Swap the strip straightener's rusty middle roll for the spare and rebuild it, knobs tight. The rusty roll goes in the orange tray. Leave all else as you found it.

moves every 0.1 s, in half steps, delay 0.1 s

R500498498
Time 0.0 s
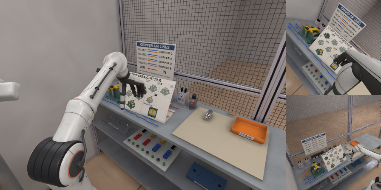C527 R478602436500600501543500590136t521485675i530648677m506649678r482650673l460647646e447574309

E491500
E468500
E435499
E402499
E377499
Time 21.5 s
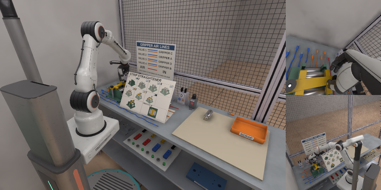C527 R447622573501600500472500596036t521538677i533594678m509596678r486557594l470555585e434511453

R576496495
R546494456
R483496440
R427496456
R420502494i500489498
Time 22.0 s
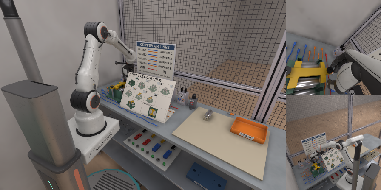C527 R456622568500600501472499596043t521537677i534606680m509596678r486557594l470555585e438511453

R449504535i499490498m501493498
R516502551i500498500m500493498
R572498539i500501500m500499499
R578496496
R545496454t497505499m500501500
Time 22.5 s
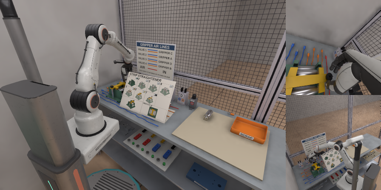C527 R457622576501600499472501596038t522535677i533595678m509595677r486557594l470555585e437514458

R480496440
R426496457
R420502494i500489499
R450504533i500491499
R516502551i500499500m500493499
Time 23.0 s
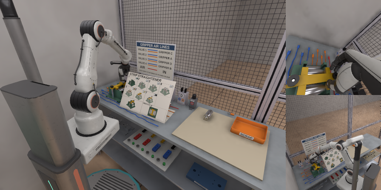C527 R448622569501600500472500596037t521538677i533595678m509598678r486557594l470555585e434510451

R574498540t500499500m500499500
R578496496
R545496454t496505499i500501500
R480496440t500502500
R426496457t500501500
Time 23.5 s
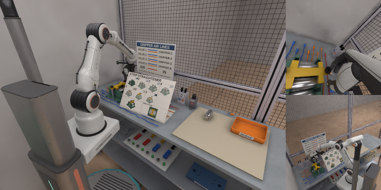C527 R460622570500600500472500596040t521537677i533601679m509595678r486557594l470555585e439513455

R419502496i500489498
R450502533i499491499
R516502551i500498500m500493498
R574498540i500501500m500499500
R578498496
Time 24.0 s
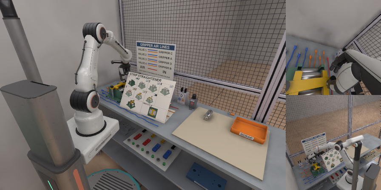C527 R451622575500600499472501596039t525534677i533594678m509595678r486557594l470555585e435512456

R545496454
R480496440
R427496456
R420500494i500489499
R449502535i500491499
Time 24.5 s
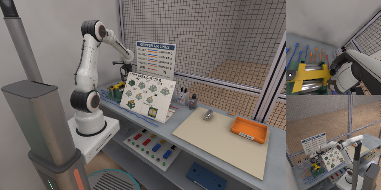C527 R451621568500600501473499596043t521537677i534598678m508604680r486557594l470555585e435510451

R516502551i500498500m500493498
R572500539i500501500m500499499
R576498495
R545496454m500501500
R482496442
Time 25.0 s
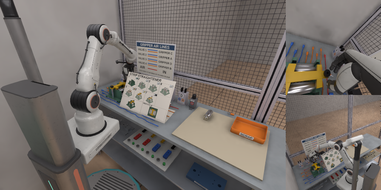C527 R459622573500600499472501596037t521537677i534595678m509595677r486557594l470555585e439514457

R426496457
R420502494i500489498
R453504536i499492499
R519502554i500499500m500494499
R574498540m500499500
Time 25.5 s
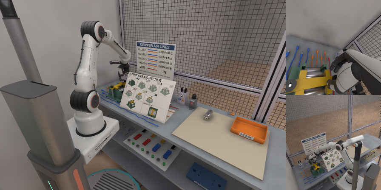C527 R447622573501600500472500596036t521537677i533594678m509596678r486557594l470555585e434511453

R576496495
R543496453t499505499i500501500
R480496440t500501500
R427496456
R420504494i500489498
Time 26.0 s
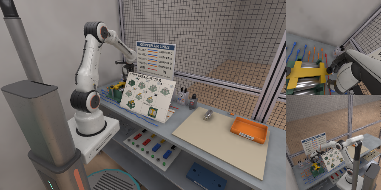C527 R455621568500600501472499596042t521538677i534605679m509597678r486557594l470555585e438511452

R449504535i499492499
R482502542i500499500m500494499
Rm500499500
Ri500502500
Rm500501500
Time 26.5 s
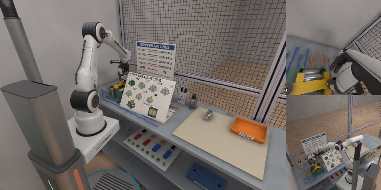C527 R446622574500600499472501596036t521537677i534595678m509595678r486557594l470555585e434512455

R503498500
R536500510
R578498520
R579498492
R545498454t498505499
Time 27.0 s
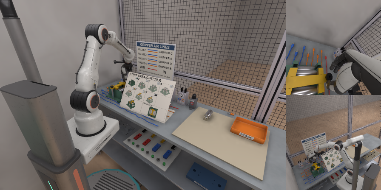C527 R457622576500600500472500596039t522535677i533596678m509596678r486557594l470555585e437514458

R480498440
R427496456
R423502494i500490499
R453504536i500493499
R518504553i500499500m500494499
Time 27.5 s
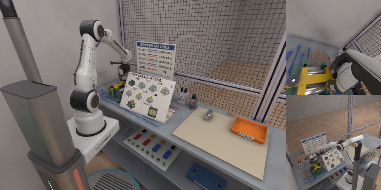C527 R448621569501600500472500596037t521538677i534595678m509597678r486557594l470555585e434509450

R571500540m500499500
R554496505
R498496475
R475496468
R488496484
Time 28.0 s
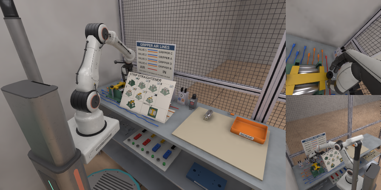C527 R454622573500600500472500596036t521537677i534595678m509595678r486557594l470555585e437513456

hold
hold
R500498497t500502500i500498500m500498500
Rt500506500i500495500m500495500
Ri500495500m500495500
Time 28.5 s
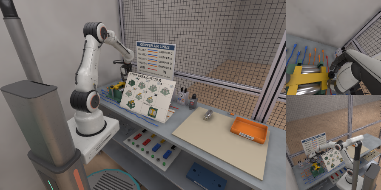C527 R453622572500600500472500596035t521538677i534594678m509594678r486557594l470555585e436512455

Rt500505500i500495500m500495500
Rt500505500i500495500m500495500
Rt500505500i500495500m500495500
Rt500500499i500494500m500499500
Rt501506498i499497499m500497498r500500499l500500499
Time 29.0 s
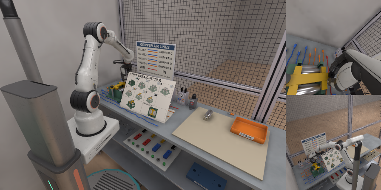C527 R453622572500600500472500596022t521544677i534587679m509588679r486557594l470555585e436512454

Rt501514496i499495498m500494497r500500496l501500497
Rt502518495i499494497m500492496l501501496
Rt501515496i499494498m500494498r500500496
Rm500493497r500500496l501501496
Rr500501496
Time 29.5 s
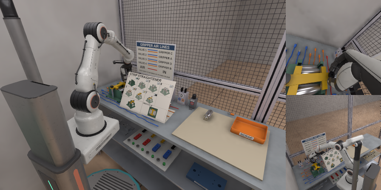C527 R453622572500600500472500596020t521546676i534587678m509588678r486557589l470556581e436512455

Ri499493498r500501496l501501497
Rt502515496r500501496l500501497
Rm499492497r500501496l500501497
R500496497i498493498r500501496l500501497
R500492497t502516496i498492498r500501497l500501497
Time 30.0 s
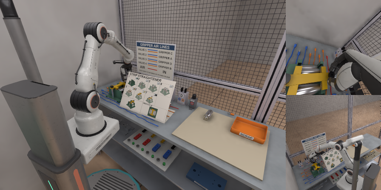C527 R453622572500600500472500596019t521546676i534587678m509587678r486558583l470558576e436512454

R500492497t502516495r499501497l500501497
R501492498i498491497r499502498l500501498
Rt502516495
Ri498490496r500502499
hold
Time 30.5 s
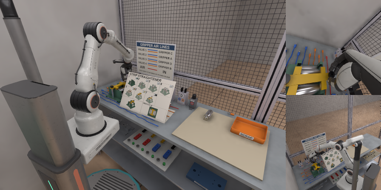C527 R453620572500600500472500596018t521547676i534587678m508586677r486560580l469559572e436512454

hold
R511474494
R526456491
R561464484502502501500t502517495i498489497m500493497
R590490475500504500500t502518495
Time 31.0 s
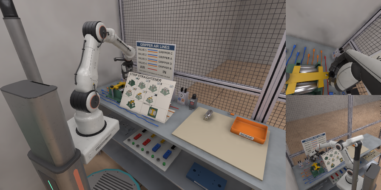C527 R457615571500600500472500596018t521547676i534587678m508586677r486561579l469559572e436511452

R604502469499504502500
R602504464499504502500
R602504462500504500500
R598506458500504500500
R597506455498504499500
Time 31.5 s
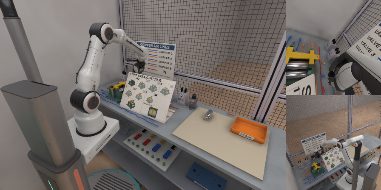C527 R485616562499600500475499597017t521548676i534587678m508586677r486561579l469559572e445512451

R596506454500504497500
R591508450498506499500
R591508447498506499500
R590508443498504499500
R589510440498506499500
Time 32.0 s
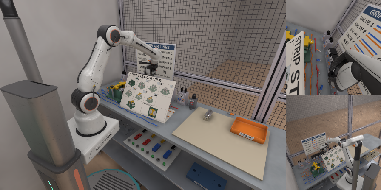C527 R511618549500600500480500598018t521548676i534587678m508586677r486561579l469559572e455515449

R586510440500506500500
R585512439500506500500t503517495i497488496
R583512437498506499500
R582512433498506499500
R579512431498506499500
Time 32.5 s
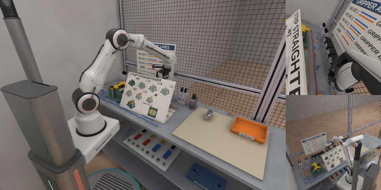C527 R535621532499600500485500599018t521547676i534587678m508586677r486561579l469559572e466519446

R577512429498508499500
R574512430498508499500
R574514427498506499500
R571514424498508499500
R568516421501508498500
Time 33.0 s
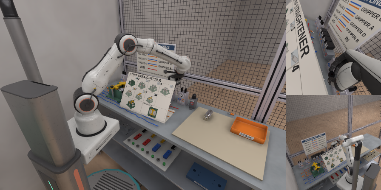C527 R557626512499600500492500600018t521547676i534587678m508586677r486561579l469559572e476524440

R564516418501508498500
R559518414498510499500
R550518411498510499500
R546518407498508499500m501493498
R540520405498508499500
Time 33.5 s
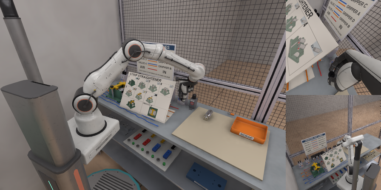C527 R574631489500600501500499600018t521547676i534587678m508586677r486561579l469559572e485530432

R534520403498510499500
R528520400498510499500
R523520401498510499500
R519522402498510499500
R516528405497510500500
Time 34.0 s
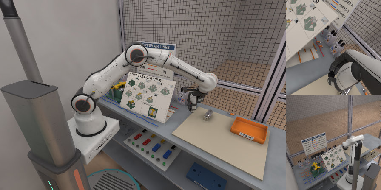C527 R583637461500600501509499600018t521547676i534587678m509586678r486561579l469559572e490533421

R509540431499506502500
R504552461500504500500
R500548484498502499500
R497536497
R497518503
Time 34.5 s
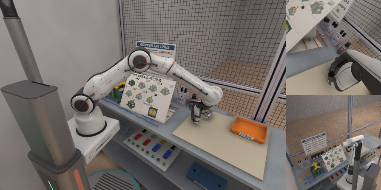C527 R585649448499600501514499599018t521547676i534587678m509586678r486561579l469559572e494538414

hold
R497502500
hold
Rt502513496i498490497m500495498
Rt501504499i499497499m500498499
Rt500499500i500501500m500501500
Rt500499500i500502500
Rt500498500i500502500m500502500
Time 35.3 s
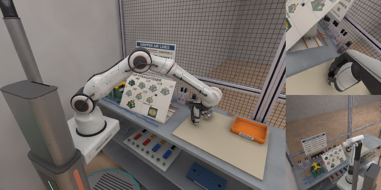C527 R585650448500600500514500599020t521546676i534588678m509587678r486561579l469559572e495538414

Rt500497500i500502500m500503500
Rt500493500i500506500m500506500r500499502l500499502
Rt500486500i499513500m500513500
Rt500484500i499515500r500497509l501497507
Rt500486500i499513500r500498506l501499504
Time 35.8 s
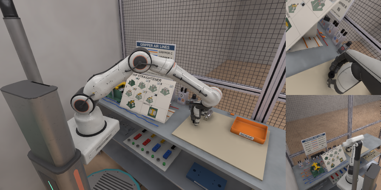C527 R585650448500600500514500599038t521538676i534597678m509597678r486560581l468558574e495538414

Rt500491500m501504500l501498508
Rt500498500i500502500m501501500r500499507l501499507
Rt500507500i500499500m500499500l501499505
Rt501516499i500495500m500494499r500500502l501500499
Rt501523497i500491499m499491498r500500496
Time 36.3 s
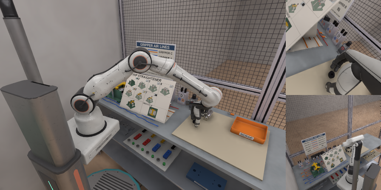C527 R585651448500600500514500599052t521530676i533605678m509601677r486557593l470556584e495538414

Rt501520496i500491499m500492498l501501496
Ri500492499m500495499r500500496l501501496
Rt499485503i501502501m500507502r500500503l500500503
Rt499480504i501505501r499501505l500498504
Rt499480504i501506502m500508502l500499505
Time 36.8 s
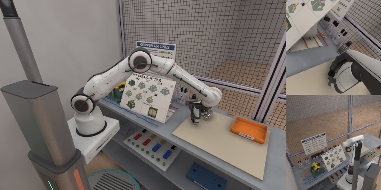C527 R585651448500600500514500599032t522543675i533596677m509596677r486557590l470556581e495538414

Rt500490502m500502501r500500503
R497496500i500500501m500499500
R497472500
R496444499t500501500i499498500
R484424497t500503499
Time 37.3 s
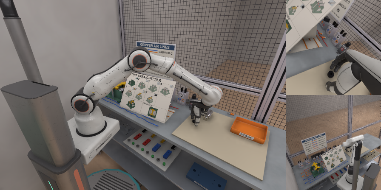C527 R585647448500600500514500599049t521529677i534601679m509599678r486557594l470555584e494537414

R464424493t500504499i500499499
R438432486500502500500
R417442483
R404448488
R400450496500502503500
